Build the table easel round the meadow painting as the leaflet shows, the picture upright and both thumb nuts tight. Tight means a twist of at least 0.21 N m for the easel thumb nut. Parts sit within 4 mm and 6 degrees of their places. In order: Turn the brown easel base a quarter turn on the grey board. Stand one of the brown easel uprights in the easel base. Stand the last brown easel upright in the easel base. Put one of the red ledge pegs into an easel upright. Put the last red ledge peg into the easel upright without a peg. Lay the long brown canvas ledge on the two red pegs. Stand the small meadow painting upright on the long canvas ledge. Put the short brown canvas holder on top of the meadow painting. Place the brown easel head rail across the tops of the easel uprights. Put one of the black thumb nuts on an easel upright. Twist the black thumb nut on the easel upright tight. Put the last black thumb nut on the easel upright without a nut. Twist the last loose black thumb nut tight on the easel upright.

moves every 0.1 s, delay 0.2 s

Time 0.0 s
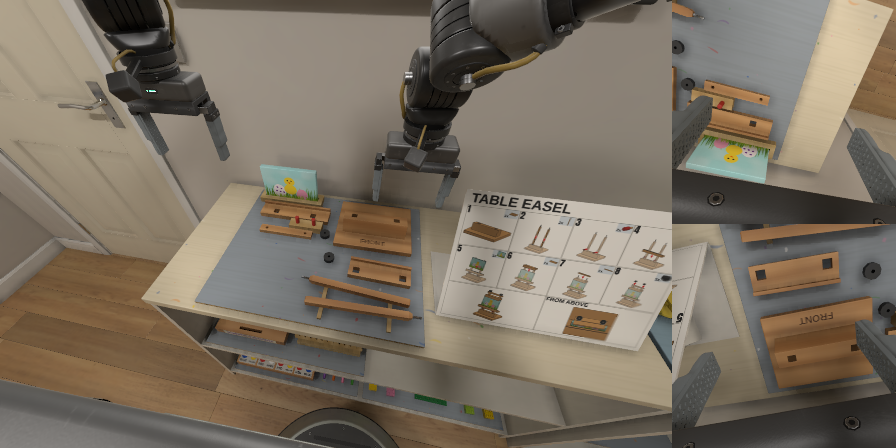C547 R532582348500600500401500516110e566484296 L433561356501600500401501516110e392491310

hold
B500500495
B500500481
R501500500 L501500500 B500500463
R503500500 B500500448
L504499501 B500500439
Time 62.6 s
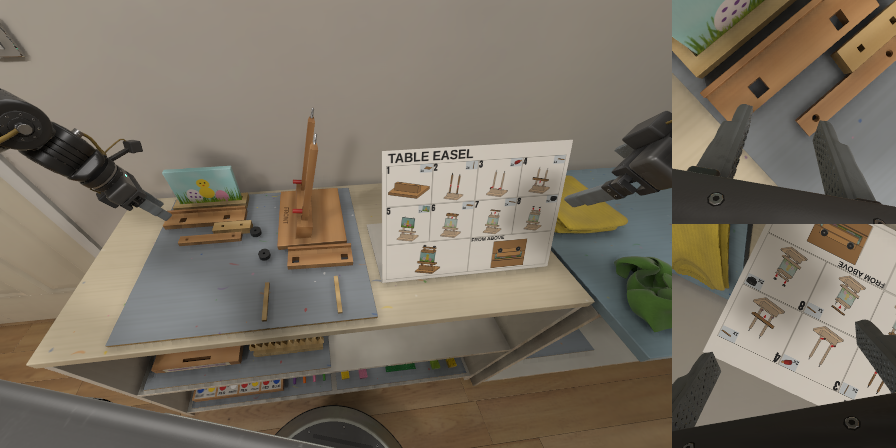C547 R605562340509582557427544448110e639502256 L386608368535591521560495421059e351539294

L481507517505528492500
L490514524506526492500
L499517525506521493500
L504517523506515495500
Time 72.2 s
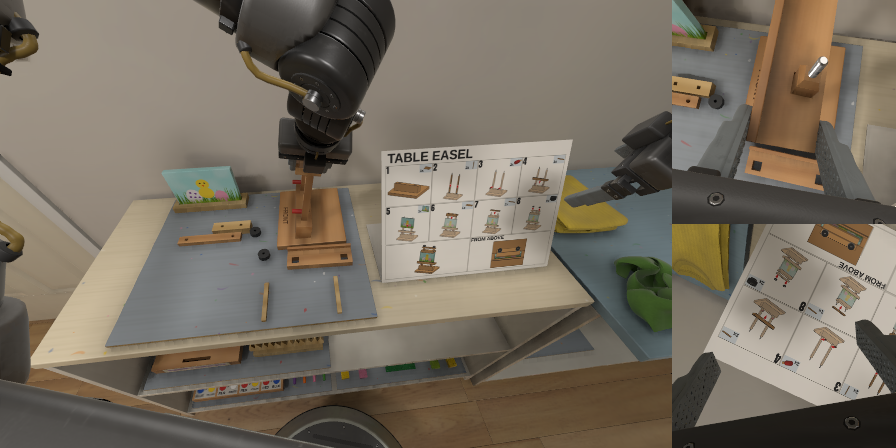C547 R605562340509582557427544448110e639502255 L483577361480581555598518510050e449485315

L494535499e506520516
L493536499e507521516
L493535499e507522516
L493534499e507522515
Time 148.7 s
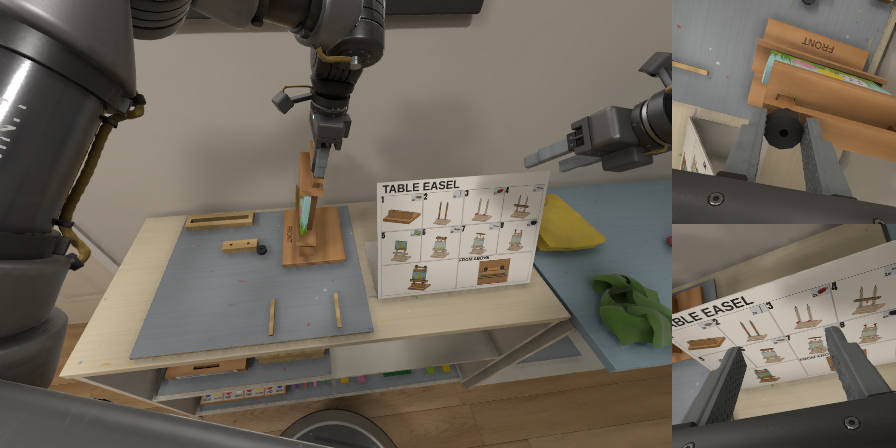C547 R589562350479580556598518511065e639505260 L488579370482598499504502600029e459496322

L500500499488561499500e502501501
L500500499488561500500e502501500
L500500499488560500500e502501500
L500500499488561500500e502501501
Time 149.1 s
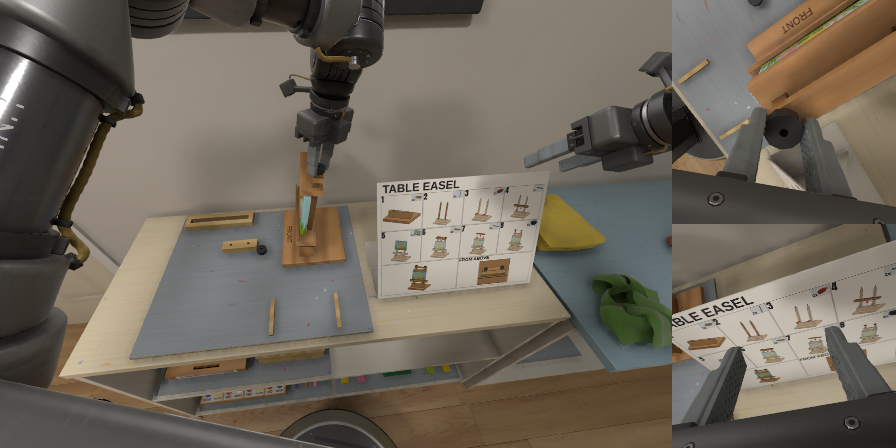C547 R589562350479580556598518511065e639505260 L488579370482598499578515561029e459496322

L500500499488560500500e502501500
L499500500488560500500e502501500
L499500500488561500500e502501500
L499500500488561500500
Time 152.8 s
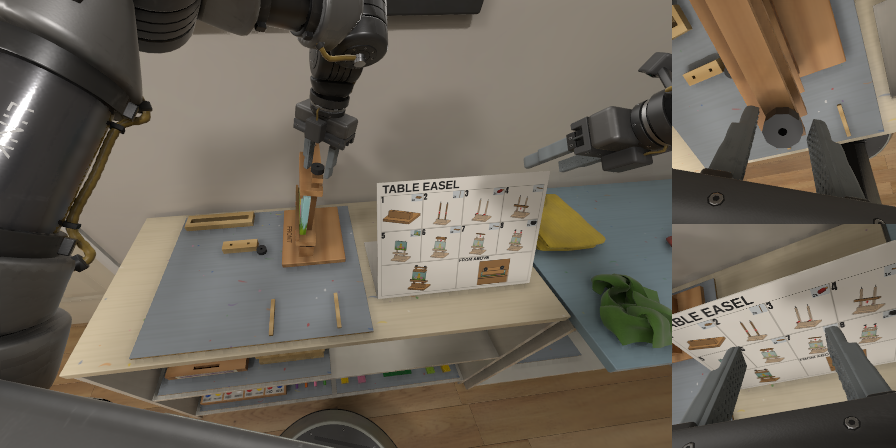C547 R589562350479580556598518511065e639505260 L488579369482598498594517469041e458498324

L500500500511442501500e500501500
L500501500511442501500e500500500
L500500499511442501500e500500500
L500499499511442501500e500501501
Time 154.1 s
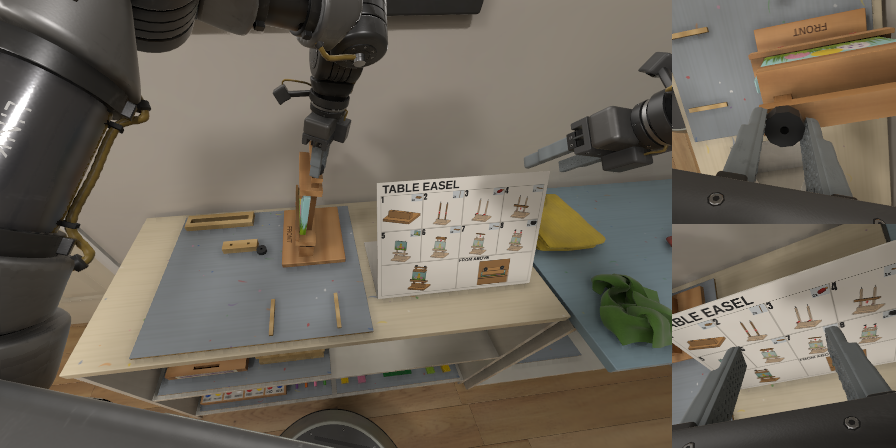C547 R589562350479580556598518511065e639505260 L487579369482598499529507595029e458498324

L500500500491546500500
L500500499489558499500
L500500499489559499500e501496497
L500500500488559499500e501500500
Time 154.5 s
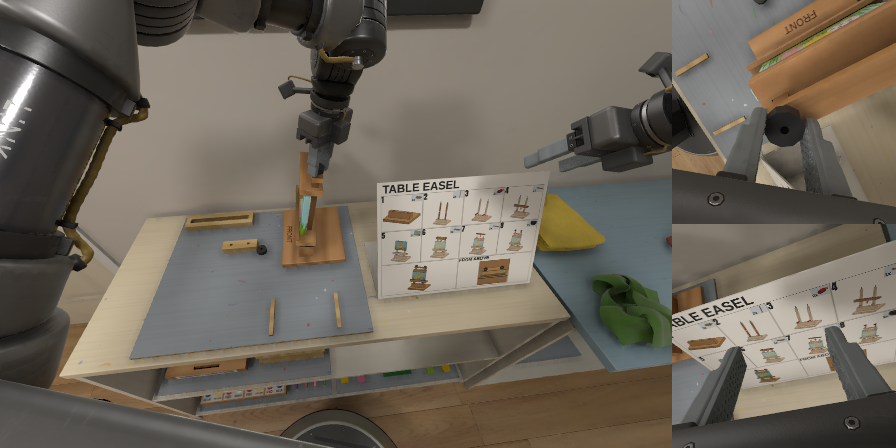C547 R589562350479580556598518511065e639505260 L487579370482598499572515567029e459496322

L500500500488559499500e501501501
L500500500488560499500e500500500
L500500499488560499500e500501500
L500500499488560499500e500501501
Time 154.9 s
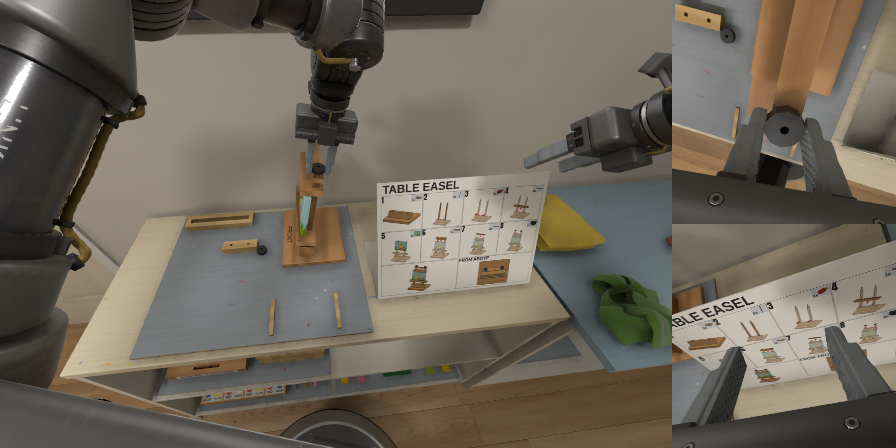C547 R589562350479580556598518511065e639505260 L488579370482598499596518478029e459496322

L500500499489557499500e501501501
L500500500491545500500
L500500500493533500500e502500499
L500500499495526500500e500502501
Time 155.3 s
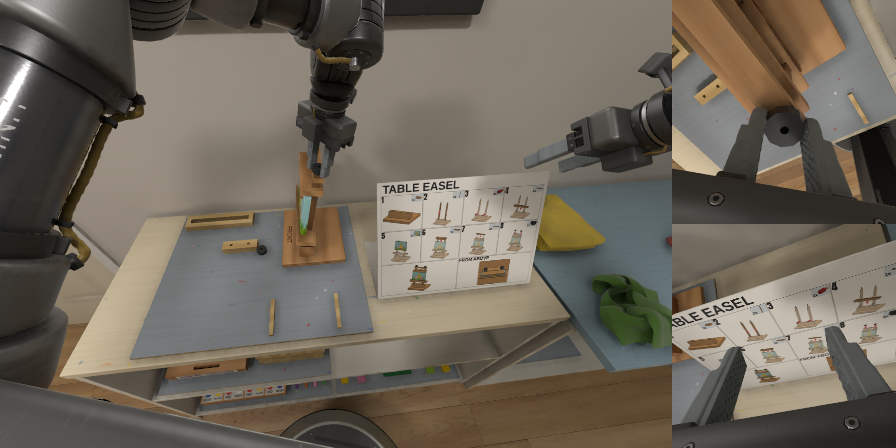C547 R589562350479580556598518511065e639505260 L488579370482598499558510419029e459496322

L500500499495525500500
L500500500495525500500
L500500500495524500500e501502502
L500500499495524500500
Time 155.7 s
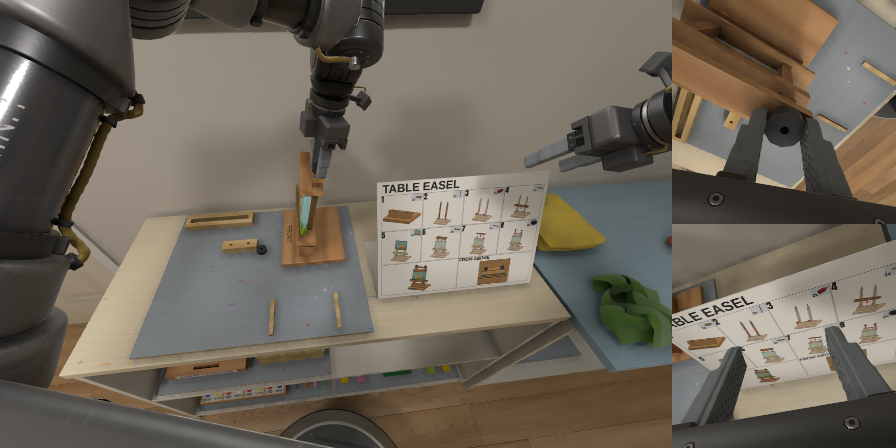C547 R589562350479580556598518511065e639505260 L487579370482598499530504405029e459495322

L500500499495524500500
L500500499495525500500e501500500
L501500499495524500500
L501501500496519500500
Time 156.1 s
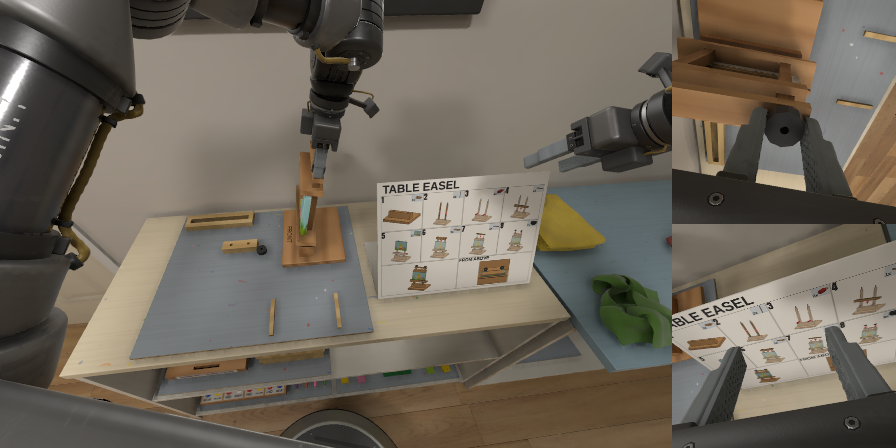C547 R589562350479580556598518511065e639505260 L487579370482598499497498400029e459496322

L501500499497513500500
L500500500501494500500
hold
hold
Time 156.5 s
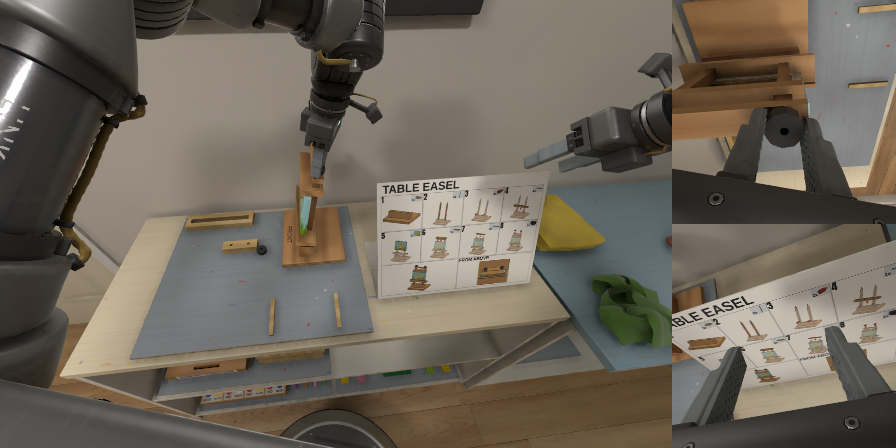C547 R589562350479580556598518511065e639505260 L487579370481598498483495402028e460496322

hold
hold
L500500500501499500514
hold
hold
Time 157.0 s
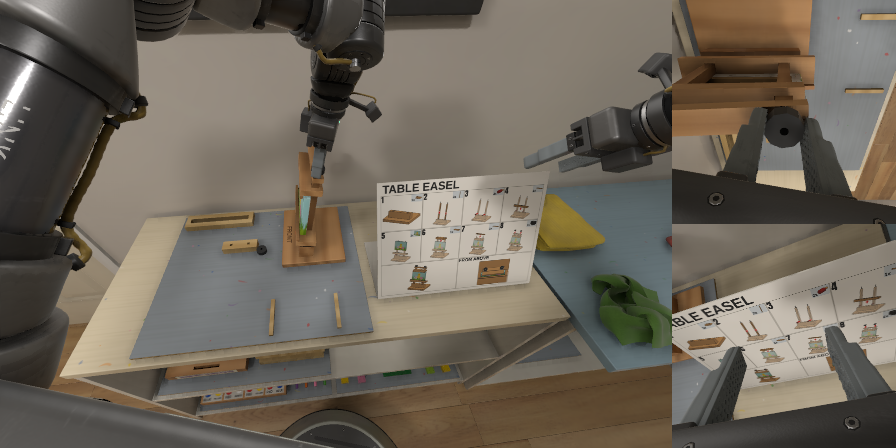C547 R589562350479580556598518511065e639505260 L487579370481598498488496401032e459496322

hold
L501494500
L503484500
L504477500
L505476499
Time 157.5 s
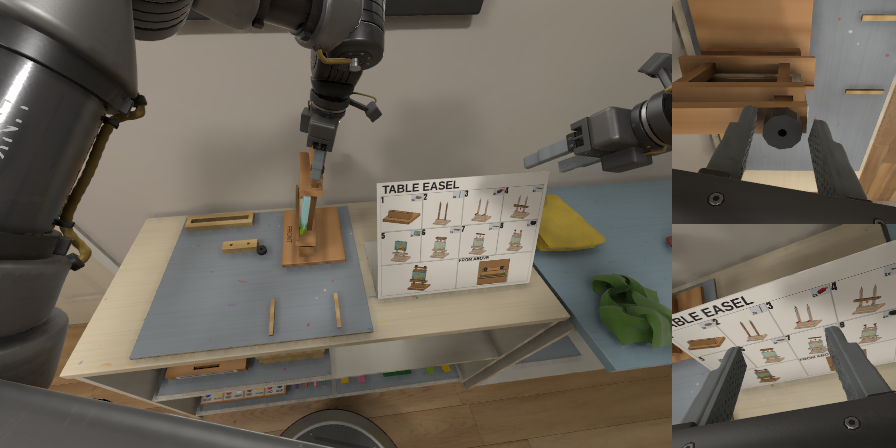C547 R589562350479580556598518511065e639505260 L488577370481598499488497401042e461495321

L504482500
L501492500
hold
L499500500
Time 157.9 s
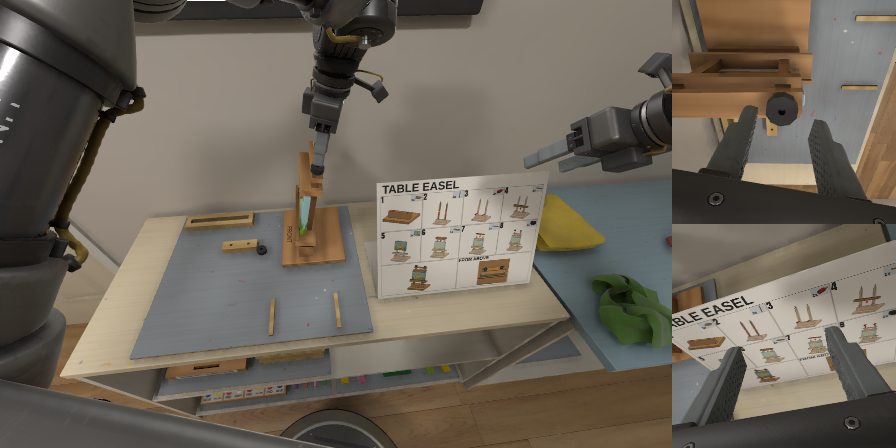C547 R589562350479580556598518511065e639505260 L489570370481598499488497401042e464492318

hold
hold
B500500506
B500500516
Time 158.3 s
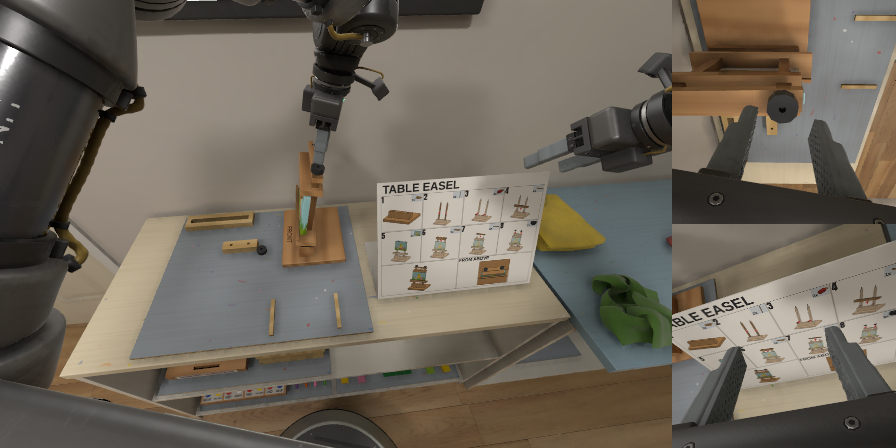C547 R589562350479580556598518511065e639505260 L489570370481598499488497401042e464492318

B500500528
R497500501 L497500501 B500500538
B500500548
R498499501 L498500500 B500500557
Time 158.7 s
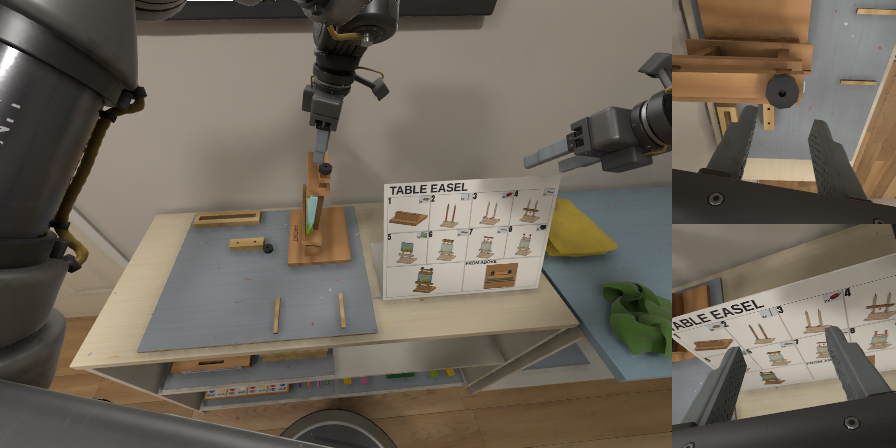C547 R589562350479580556598518511065e639505260 L489569370481598499488497401042e463492318

B500500564
L499500500 B500500571
R498500500 B500500574
L498500500 B500500576
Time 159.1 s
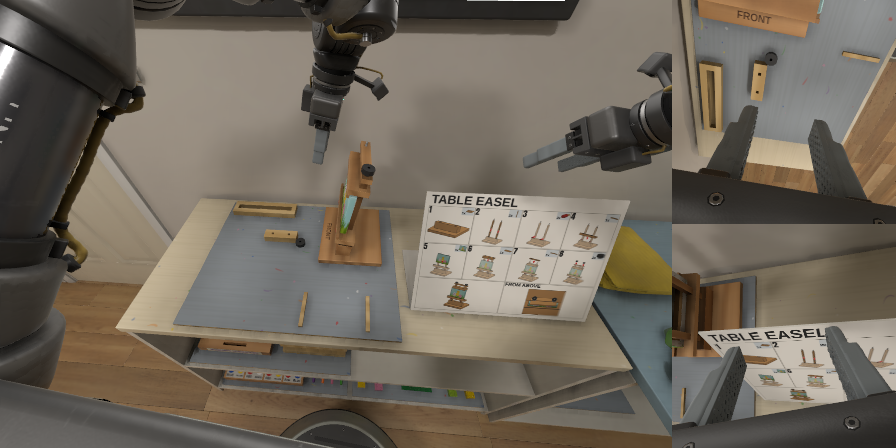C547 R589562350479580556598518511065e639505260 L489569370481598499488497401042e463492318

B500500578
B500500578
B500500575
B500500571
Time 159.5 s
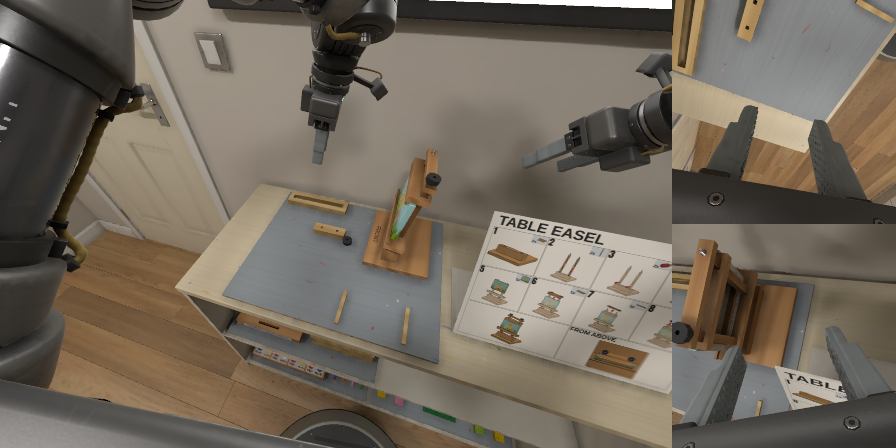C547 R589562350479580556598518511065e638505265 L489570370481598499488497401042e460492317

B500500566
B500500558
B500500549
L502499499 B500500540
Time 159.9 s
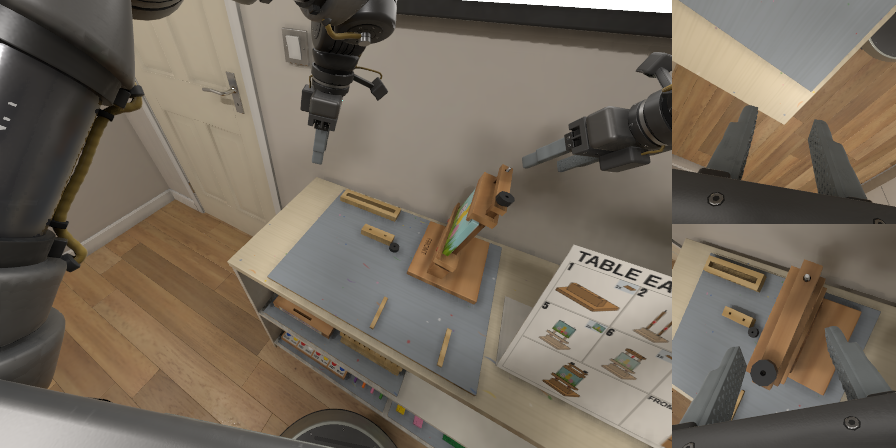C547 R589562350480580556598518511065e639505260 L489570370481598499488497401042e463492317

R501500499 B500500529
R502500499 B500500518
B500500508
R502500499 L502500499
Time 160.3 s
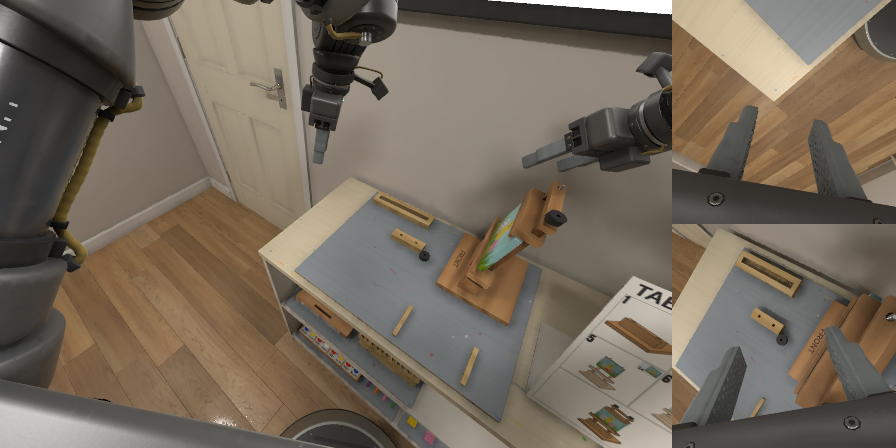C547 R589562350480580556598517511065e639505261 L489569370481598499488497401042e463492317

hold
hold
hold
R499499500
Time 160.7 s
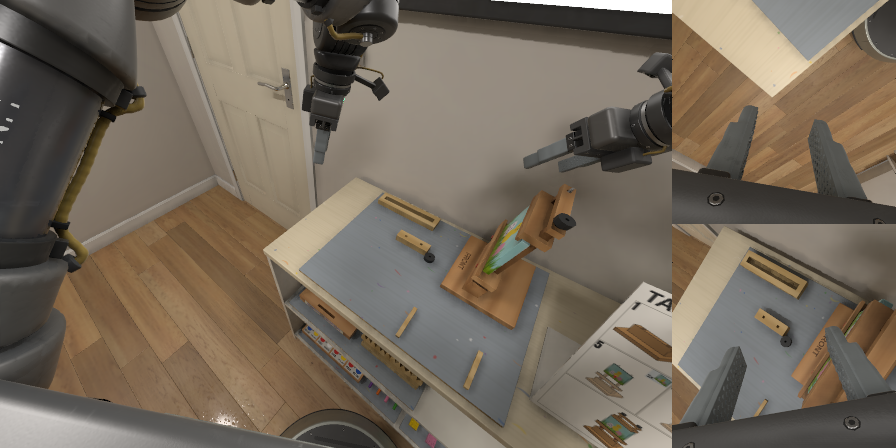C547 R589562350479580556598518511065e639505260 L489569370481598499488497401042e464492318

hold
hold
hold
R495512502496496495482
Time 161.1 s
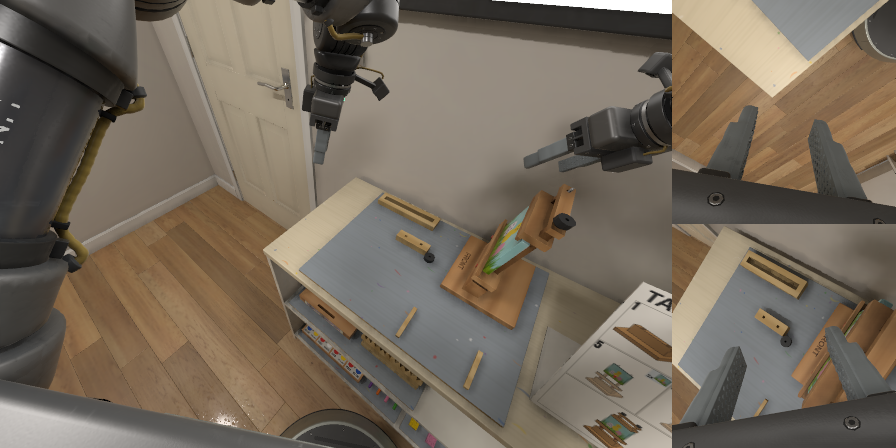C547 R589562350479580556598518511065e639505260 L489569370481598499488497401042e464492318

R490526504492492490500
R484540508488488485500
R480547510486485484500
R477551510486483485500
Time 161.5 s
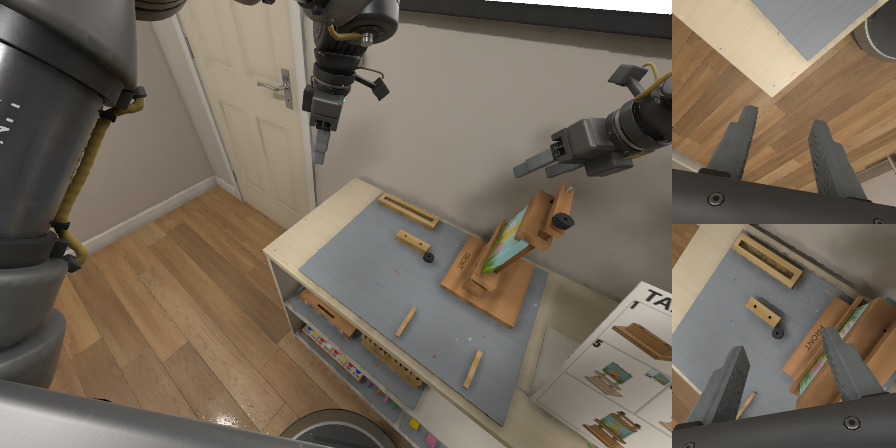C547 R586571352485587546598507519047e633503270 L489569370481598499488497401042e464492318

R477551510486482486500e462512554
R477551510486481488500e459517553
R477550510485480490500
R478551510485479492500e458527546
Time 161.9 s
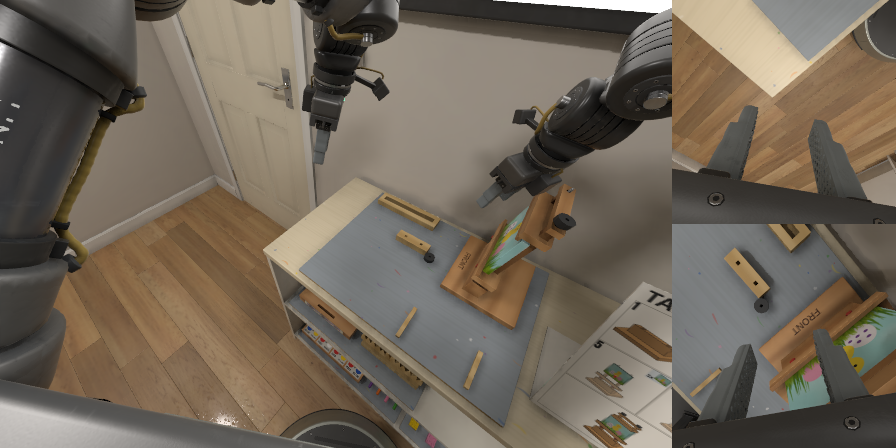C547 R576595356495598521588494546047e617506292 L489569370481598499488497401042e464492318

R478551510486480494500e461535542
R479553509489483496500
R482552508492488498500
R485550508496494499500e478539522
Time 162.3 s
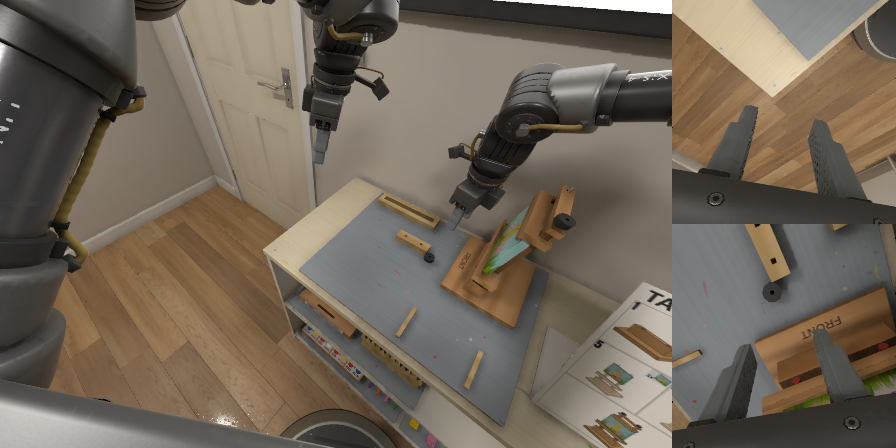C547 R568613360499600504574498567047e600519309 L489570370481598499488497401042e464492317

R489546506e489540515
R492540504
R496531502
R499516501
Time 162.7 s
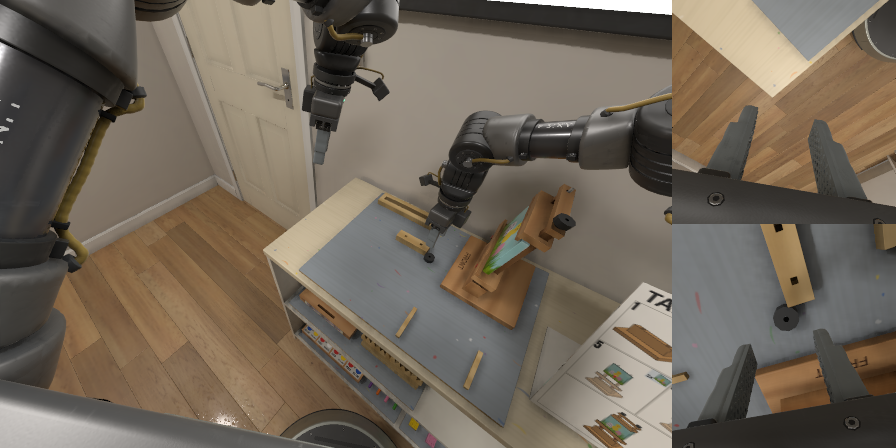C547 R563634362500600499571500571047e593534317 L489570370481598499488497401042e464492317

R500506500
hold
hold
hold
